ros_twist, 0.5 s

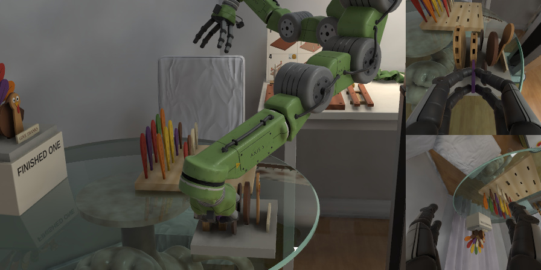R 540 -438 331, 40 39 -83, -69 72 0, 126, tips 18 -74 147, 18 74 147, -18 74 147, -18 -74 147. L 408 419 106, 0 -76 -65, -100 -1 1, 0, tips 18 8 146, 18 -8 146, -18 -8 146, -18 8 146. Base. Camera 259 1484 651, 16 -93 -32, -99 -15 -3

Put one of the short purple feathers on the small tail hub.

right_twist: {linear: {x: 0.000, y: 0.000, z: 0.000}, angular: {x: 0.00, y: 0.00, z: 0.00}}
right_gripper: {position: 0.126}
right_thumb: {thumb_x: 0.000, thumb_y: 0.000, thumb_z: 0.000}
right_index: {index_x: 0.000, index_y: 0.000, index_z: 0.000}
right_middle: {middle_x: 0.000, middle_y: 0.000, middle_z: 0.000}
right_ring: {ring_x: 0.000, ring_y: 0.000, ring_z: 0.000}
left_twist: {linear: {x: 0.001, y: -0.009, z: -0.003}, angular: {x: 0.00, y: 0.00, z: 0.00}}
left_gripper: {position: 0.001}
left_thumb: {thumb_x: 0.000, thumb_y: 0.027, thumb_z: 0.012}
left_index: {index_x: 0.000, index_y: -0.040, index_z: 0.018}
left_middle: {middle_x: 0.000, middle_y: -0.039, middle_z: 0.019}
left_ring: {ring_x: 0.000, ring_y: 0.039, ring_z: 0.019}
cmd_vel: {linear: {x: 0.000, y: 0.000}, angular: {z: 0.000}}
